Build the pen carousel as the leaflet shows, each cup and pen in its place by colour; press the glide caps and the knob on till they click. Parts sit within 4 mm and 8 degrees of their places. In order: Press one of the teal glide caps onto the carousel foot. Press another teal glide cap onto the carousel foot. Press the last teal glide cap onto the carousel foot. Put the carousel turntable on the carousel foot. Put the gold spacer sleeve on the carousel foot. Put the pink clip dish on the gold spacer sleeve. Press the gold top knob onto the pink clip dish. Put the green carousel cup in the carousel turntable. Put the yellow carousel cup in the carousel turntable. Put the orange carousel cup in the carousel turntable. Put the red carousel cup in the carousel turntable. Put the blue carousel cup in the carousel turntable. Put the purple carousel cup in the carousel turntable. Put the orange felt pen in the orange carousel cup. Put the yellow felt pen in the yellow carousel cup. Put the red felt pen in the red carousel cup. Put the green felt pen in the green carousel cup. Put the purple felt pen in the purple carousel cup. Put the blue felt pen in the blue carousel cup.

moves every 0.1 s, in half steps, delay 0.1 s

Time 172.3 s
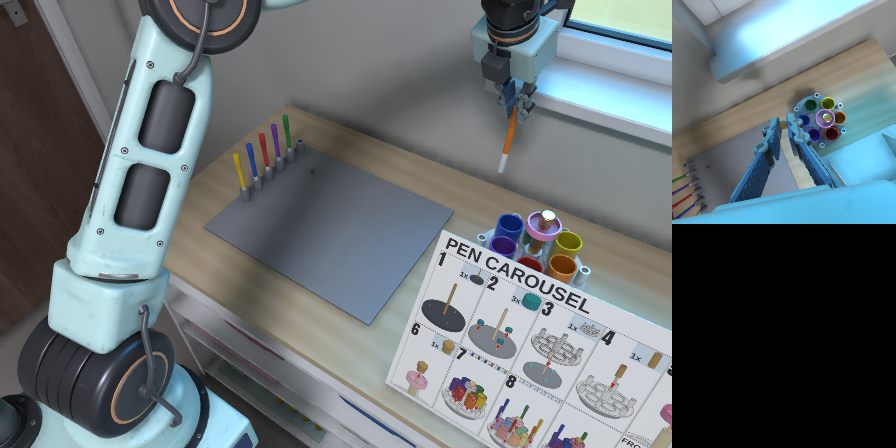C548 R571616415530591529569500427012e472543356

R583504434502508499500
R585512433500508500500
R583526434500508500500
R574538442500506500500
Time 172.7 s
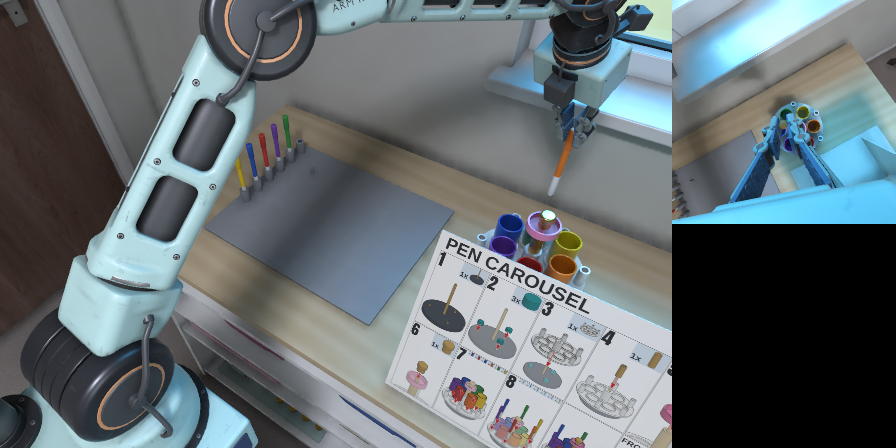C548 R590617400532591527564500423012e484548353

R568556447501506497500
R556572454501506497500
R541588467499506498500e534540504
R527592479500506500500e526538509
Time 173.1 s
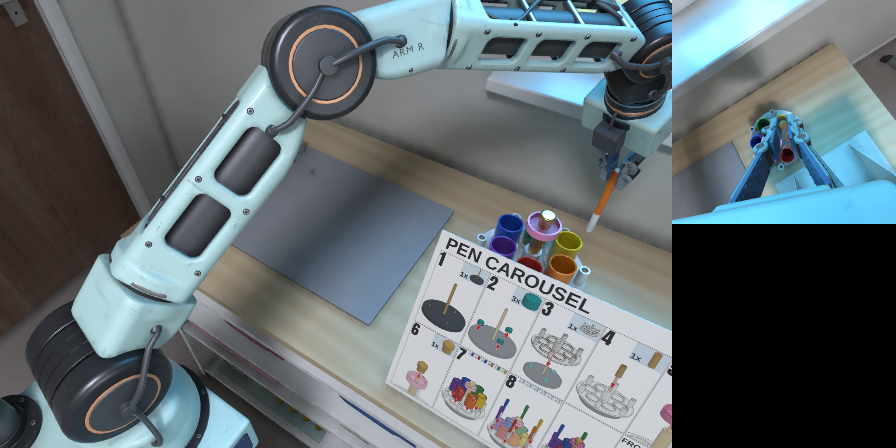C548 R604629388534591526561500421012e496556350

R514580488e517528510
R505556494
R499528498500502500500
hold
